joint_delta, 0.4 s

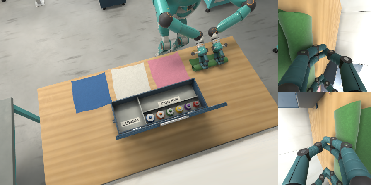R joints 131 46 -112 105 -154 70 117, 686 -61 46, 91 -1 -41, -41 -1 -91, 0, tips 0 -3 145, 12 4 145, -12 3 146. L joints 117 50 -94 106 -161 75 104, 686 64 47, 92 -1 -40, 40 0 92, 0, tips 0 3 144, 12 -3 145, -12 -3 146. Torso joints 342. Base. Camera 1204 -707 1180, -38 10 -92, 29 96 -2

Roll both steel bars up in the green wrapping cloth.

R500506505539496532511500t500508496i500495497m500492496 L495507502539491532511500t500492496i500506498m500505498
